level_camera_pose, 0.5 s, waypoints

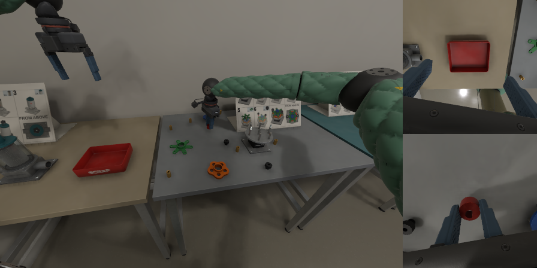R 47 399 642, 0 100 0, -46 0 89, 28. L -418 109 493, -1 100 0, 100 1 -8, 110. Base. Camera 451, 0 58 81, 100 0 0
R512600410500600500454500589028 L396527373499600500600501492110 B500500500

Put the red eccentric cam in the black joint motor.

R517590408500600500511500599000
